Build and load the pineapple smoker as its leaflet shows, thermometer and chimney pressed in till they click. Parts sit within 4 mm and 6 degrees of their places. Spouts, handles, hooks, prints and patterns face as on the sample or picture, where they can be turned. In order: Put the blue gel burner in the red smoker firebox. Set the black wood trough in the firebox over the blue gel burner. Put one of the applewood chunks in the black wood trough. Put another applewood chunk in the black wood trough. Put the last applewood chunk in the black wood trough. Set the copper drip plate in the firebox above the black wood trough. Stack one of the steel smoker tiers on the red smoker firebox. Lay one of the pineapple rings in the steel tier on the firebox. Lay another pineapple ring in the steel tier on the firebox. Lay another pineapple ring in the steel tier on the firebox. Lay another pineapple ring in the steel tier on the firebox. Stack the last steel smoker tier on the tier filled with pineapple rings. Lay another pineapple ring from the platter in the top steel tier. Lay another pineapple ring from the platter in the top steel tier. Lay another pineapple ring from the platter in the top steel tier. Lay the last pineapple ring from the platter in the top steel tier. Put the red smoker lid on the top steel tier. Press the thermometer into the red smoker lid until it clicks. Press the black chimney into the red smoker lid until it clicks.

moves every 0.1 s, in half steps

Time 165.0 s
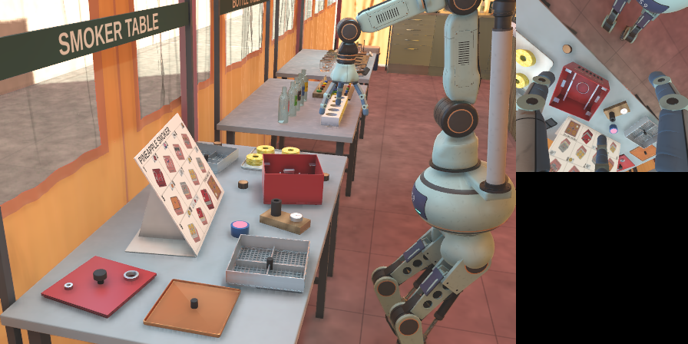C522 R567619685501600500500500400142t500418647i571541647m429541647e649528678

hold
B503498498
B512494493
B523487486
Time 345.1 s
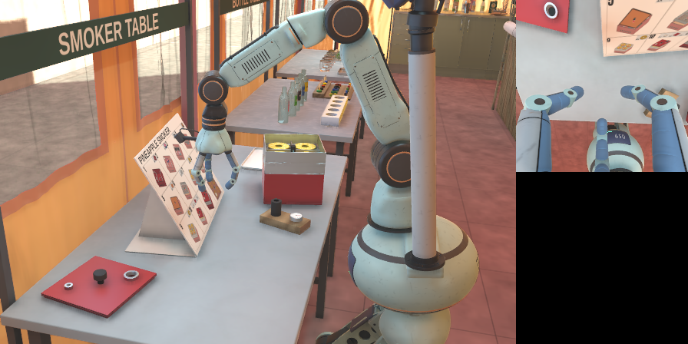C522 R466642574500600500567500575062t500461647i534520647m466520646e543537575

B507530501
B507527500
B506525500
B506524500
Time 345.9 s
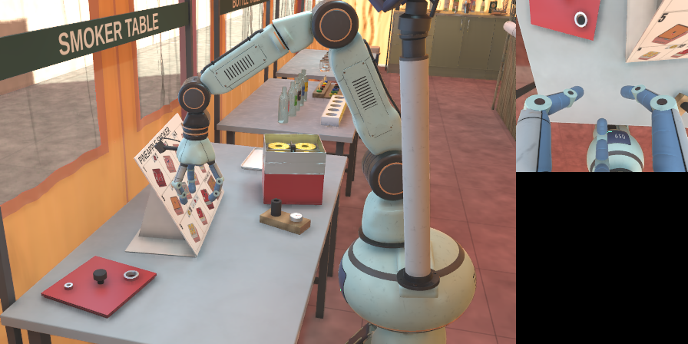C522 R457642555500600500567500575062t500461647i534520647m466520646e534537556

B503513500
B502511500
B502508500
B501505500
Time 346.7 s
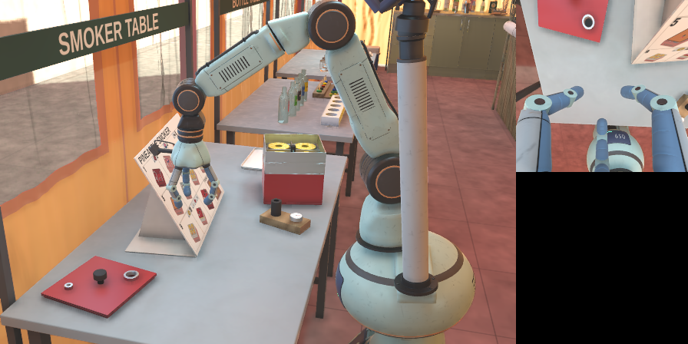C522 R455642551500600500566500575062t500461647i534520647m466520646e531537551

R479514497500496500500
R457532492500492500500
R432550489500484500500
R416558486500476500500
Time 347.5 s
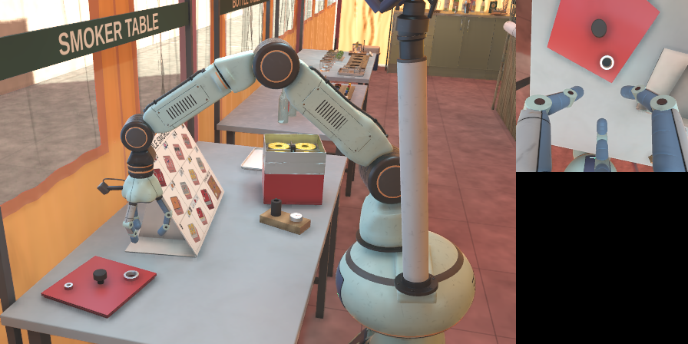C522 R424664546501600500539500592062t500461647i534520647m466520646e502558549

R406568483501468503500
R412564484499472502500
R424554487499478502500
R436544489499484502500
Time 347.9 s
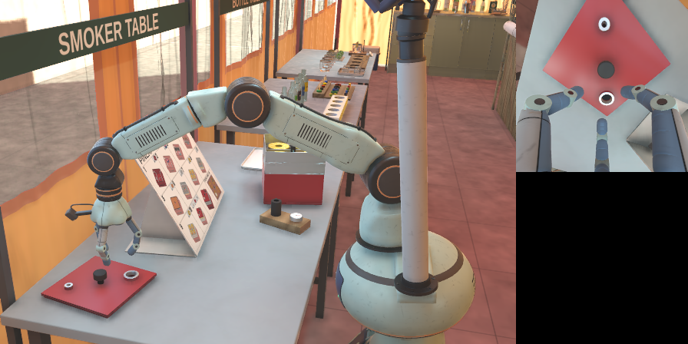C522 R406677543501600500521500598062t500461647i534520647m466520646e487580547

R449536491501490503500
R463528493501494503500
R479514497
hold
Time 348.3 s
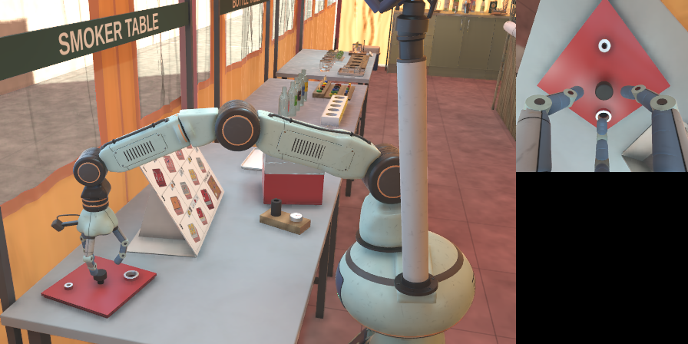C522 R399682541500600500517500598062t500461647i534520647m466520646e482593545

hold
R500500500
hold
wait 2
R495518502t500505500i496497500m504498500
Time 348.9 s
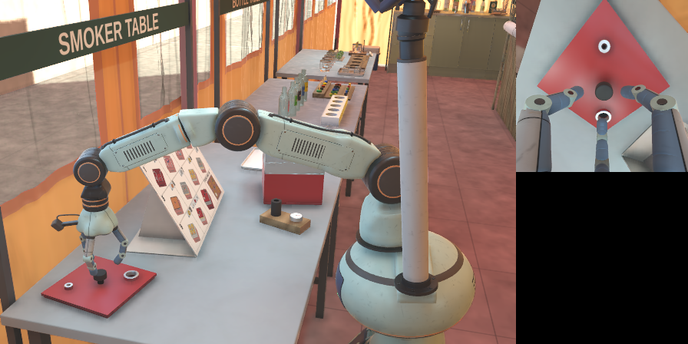C522 R399682541500600500517500598062t500461647i534520647m466520646e482593545

R488536501
R490540502t500505500i496498500m504497500
R496534500t500505500i495498500m504497500
R500522500t500505500i496498500m504498500
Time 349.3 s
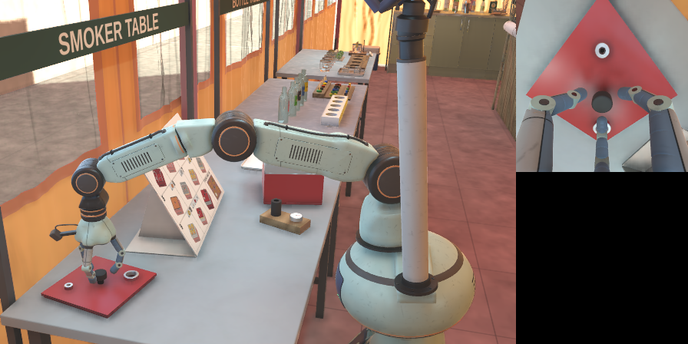C522 R397689542500600500517500598051t500467647i530517647m471517646e480600545

R500510500t500505500i496498500m504498500
Rt500505500i496497500m504498500
Rt500505500i496497500m504498500
Rt500505500i496497500m504498500
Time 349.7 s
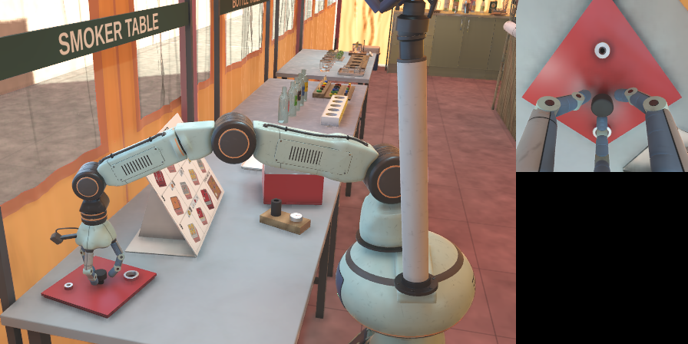C522 R397691542500600500517500598039t500474647i525514647m475514646e480600545

Rt500505500i496498500m504498500
Rt500505500i496498500m504498500
Rt500505500i496498500m504497500
Rt500500499i496498500m500499500
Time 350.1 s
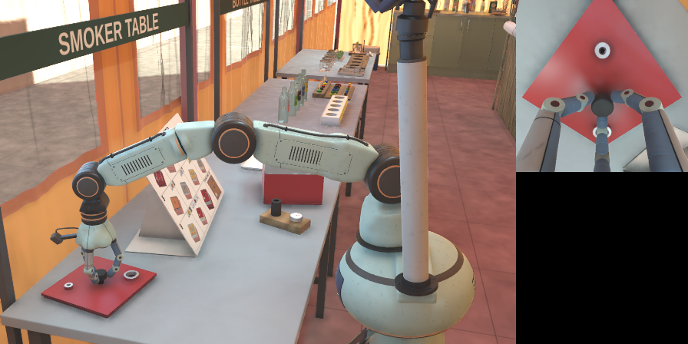C522 R397691542500600500517500598030t500479647i520512647m479513647e480600545

R500500500t500499500i496498500
Rt500505498i496498498m505497498
Rt500512496i488493494m514492494
Rt500515494i484491491m518490491
hold
R500498500
R500490500
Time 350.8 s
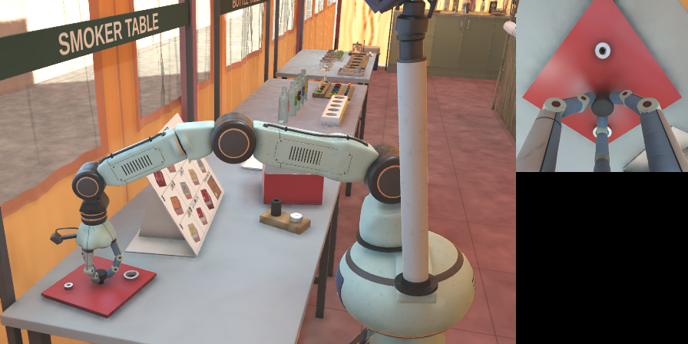C522 R397691542500600500517500598026t500481646i518510646m480512646e480600545

R501480498i484491492
R511462487500496500500t500515493i482490490m519489490
R524442474500492500500t500517492i480489488m521487488
R543420458500488500500t500518491i478487487m523486487
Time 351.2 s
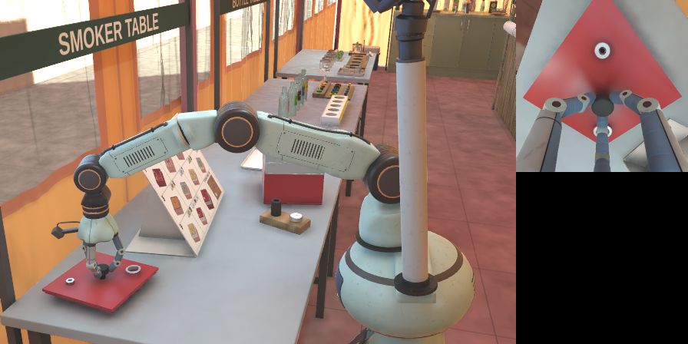C522 R401683538500600500514500599026t500481646i518510646m480512646e482593544

R559410448500484500500
R573406451500480500500
R585406463501476498500i478488487
R592406485501474498500
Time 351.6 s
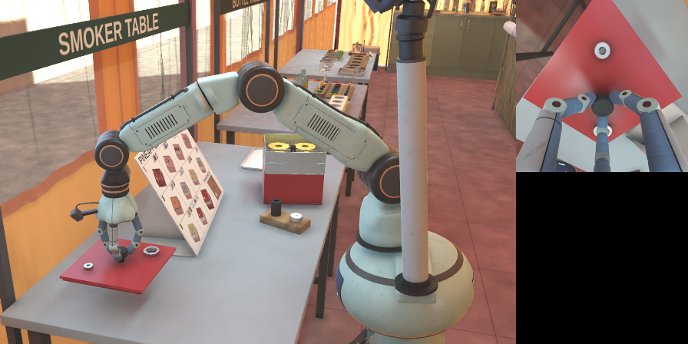C522 R417664529500600500497500600026t500481646i518510646m480512647e494569541

R594404504498474499500
R590406526499474497500
R584406541501472498500
R578406554501470498500
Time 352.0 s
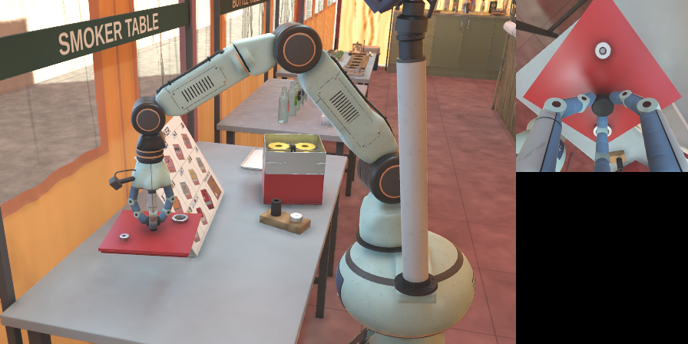C522 R436646535499600500477500597026t500481646i518510646m480512647e513548544

R573406560501470498500
R569408569501468498500
R567412577501468498500
R568422584501468498500
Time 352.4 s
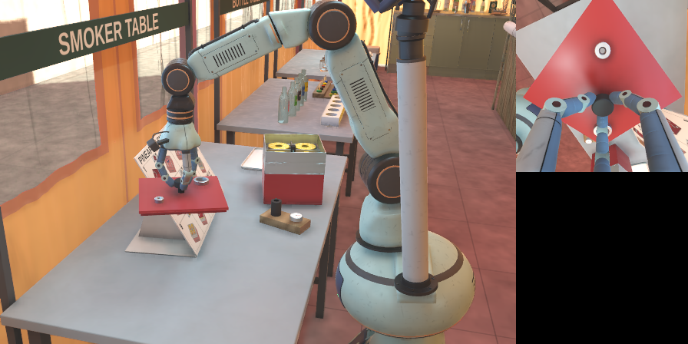C522 R451628550499600500455500589026t500481646i518510646m480512647e531537550

R567434591501466498500
R567460600502466496500
R567484608502466496500
R565500614501464498500
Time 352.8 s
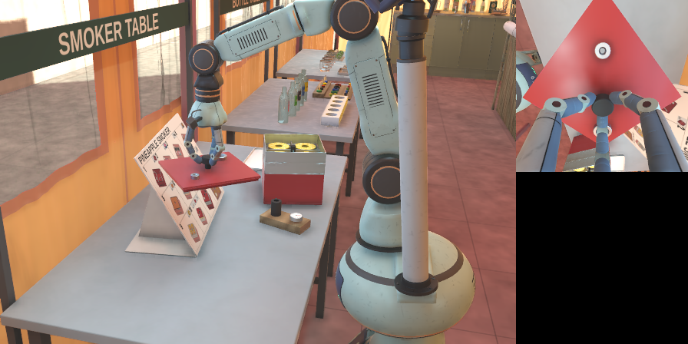C522 R466622571500600499434501575026t500481646i518510646m480512647e545532553

R562506615503464499500
R561508617503464499500
R559506616503466499500
R557506617503466499500
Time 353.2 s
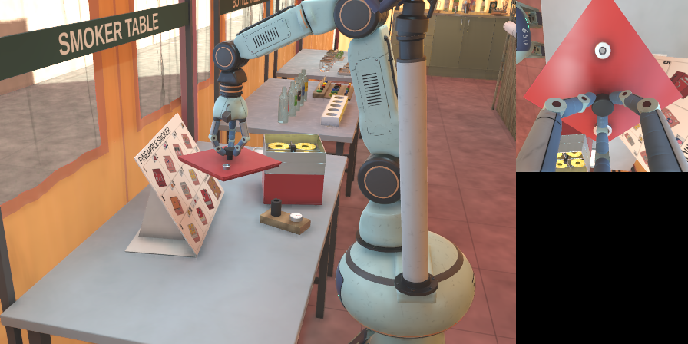C522 R477625593500600499418500557026t500481646i518510646m480512647e549531555

R557508617501466498500
R554508618501466498500
R551506618503466499500
R551506623503466499500i478489487m524486486
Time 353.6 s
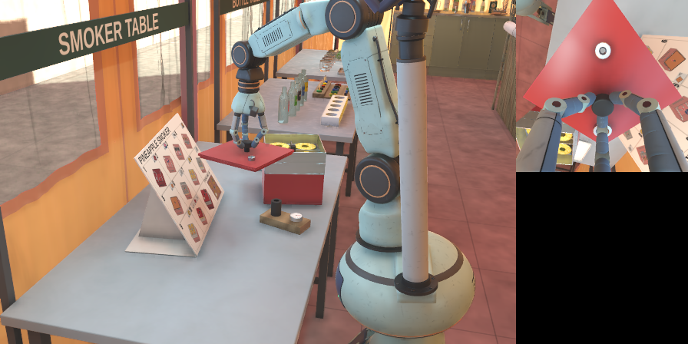C522 R490628620500600499405500532026t500481646i518510646m480512647e547532562

R551506623503468499500
R549506622503470499500
R549506619503470499500
R549506622503470499500
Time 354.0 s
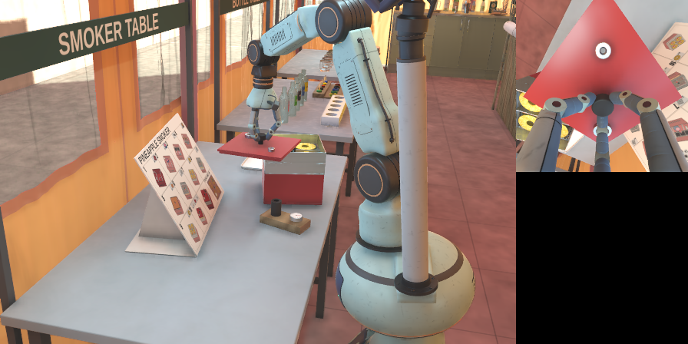C522 R501631646500600499400501509026t500481646i518511646m480512647e543536575

R549508624503472499500
R547508623503474499500
R547508623503474499500
R544506619503476499500
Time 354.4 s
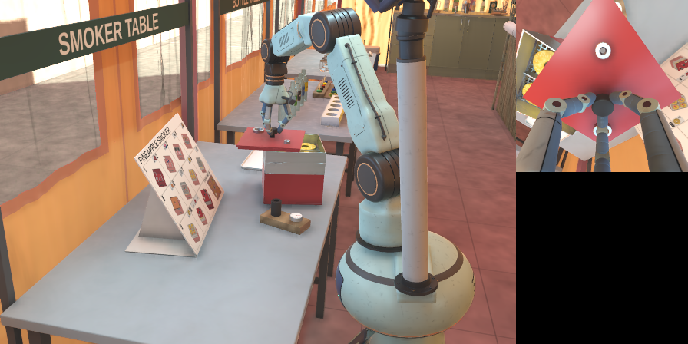C522 R511634672501600500401501489026t500481646i518511646m480512647e541545593

R542504614502478501500
R540504606502480501500
R534504590503484499500
R526504570503490499500
